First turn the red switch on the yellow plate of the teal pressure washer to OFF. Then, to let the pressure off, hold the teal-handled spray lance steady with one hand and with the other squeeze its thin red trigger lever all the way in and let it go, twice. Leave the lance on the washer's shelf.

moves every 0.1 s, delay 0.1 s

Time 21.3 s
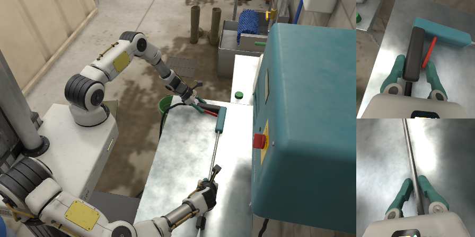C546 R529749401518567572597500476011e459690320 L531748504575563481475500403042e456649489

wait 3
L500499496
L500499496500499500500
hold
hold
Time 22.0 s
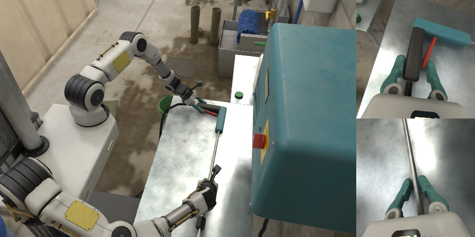C546 R529749401518567572597500476011e459690320 L531748504575563481475500403042e456649489

hold
hold
hold
hold
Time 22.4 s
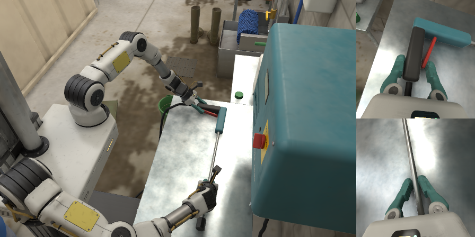C546 R529749400518567572597500476011e459689320 L531748503575563481475500403042e456649489

hold
R499499500 L500499500
L500499499500499499513
L499499497
L499499495500499500524
L498499494
L499499493500499500530
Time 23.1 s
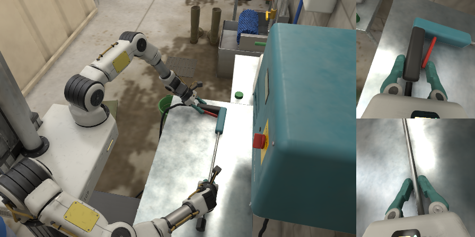C546 R530749400518567572597500477011e459689320 L531748503575563481475500403046e456648489

L500499497
L500499499500499499500
hold
L499499500500500500490
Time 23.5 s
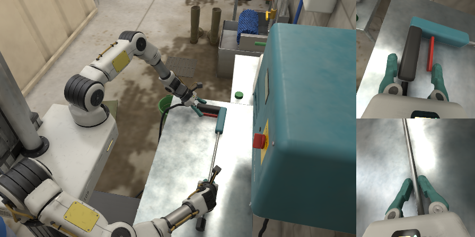C546 R529749400518567572597500476011e459689320 L531748501575563481475501403072e455648489

L500499502500500500490
L500499504500500499490
L501499506
L501499505500499500490
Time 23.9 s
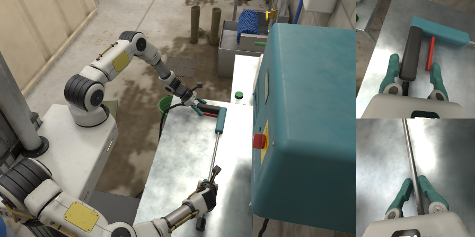C546 R529749400518567572597500476011e459689320 L531747502575563480475500403063e456649489

L501499504500499500490
L500499502500499500490
L500499502501499500490
L499499500501499500490
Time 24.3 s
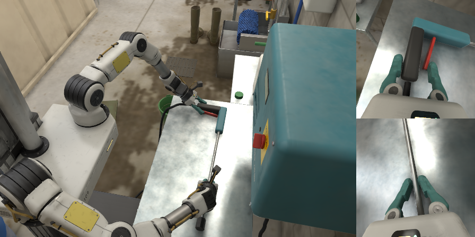C546 R529749400518567572597500476011e459689320 L531747503575563480475500403048e456649489

L499499500501499500490
L499499499500500499490
L500499500500500499490
L500499500500499500490
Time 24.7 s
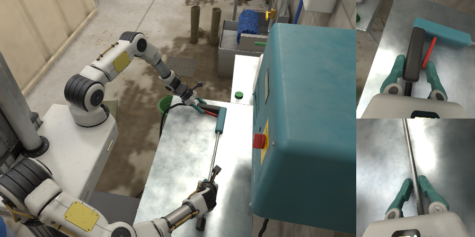C546 R529749400518567572597500477011e459689320 L531748503575563480475500403042e456649489

hold
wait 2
L499499498500499500513
L499499496500499500524
L499499494
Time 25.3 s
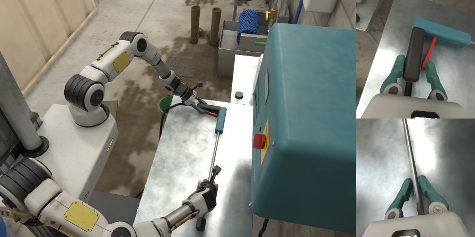C546 R529749400518567572597500477011e459689320 L531748503575563481475500403042e456649489

L499499493500499499530e494500503
L500499497
R499499500500500500515
L499499499500500500500
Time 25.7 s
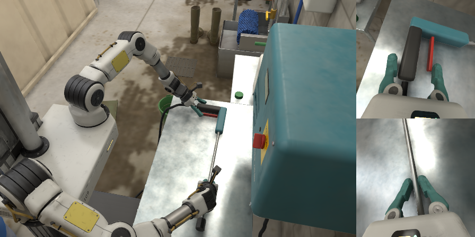C546 R529749400518567572597500476011e459690319 L531748501576563481475500403072e454649490

hold
hold
hold
hold
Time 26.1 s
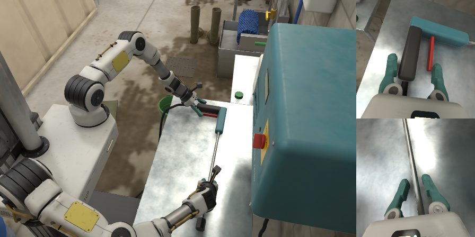C546 R529749400518567572597500476026e459689320 L531748501575563481475500403072e455648490

R499498499500500500540 L499498499
R499495496500500500540 L498495500
R498490493500500500532 L496489500
R497481489 L494480501
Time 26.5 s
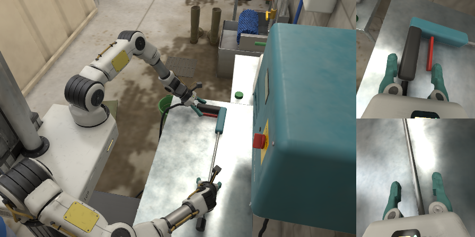C546 R529747399518567572597500476066e459689318 L530746501575563481475500403072e454647490

R495473486 L492473501
R495468484 L491468502
R495466483 L491466502
R495465484 L492466501
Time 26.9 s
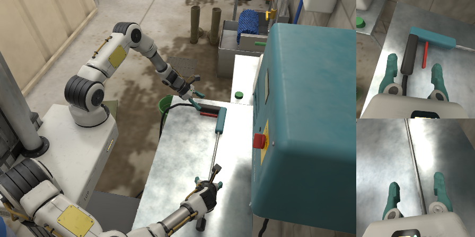C546 R527735393518567572597500476072e457682309 L527734502576563481476501403072e451636488

R495466486 L493468501
R496473490 L495474501
R497482493 L496483500
L498492499
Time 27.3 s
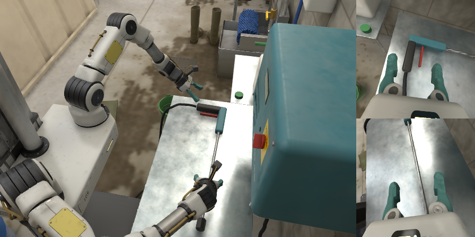C546 R526724388518567572597500476072e455677304 L525724503575563481475501403072e449627484

R499497499
hold
hold
hold
L499498500
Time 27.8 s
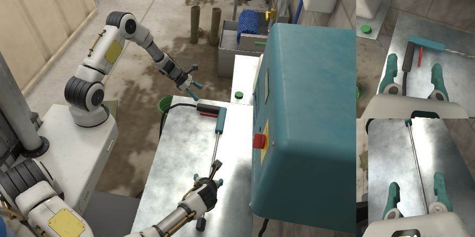C546 R526724388518567572597500476072e455677304 L525723503575563481475500403072e449627484

hold
hold
L499499499
hold
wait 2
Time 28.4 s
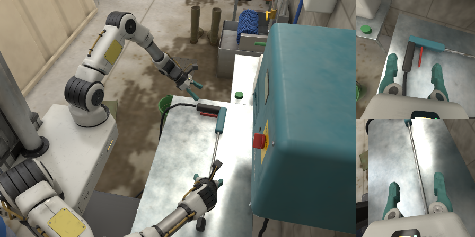C546 R526724388518567572597500476072e455677304 L524723503575563481475500403072e449627484

done
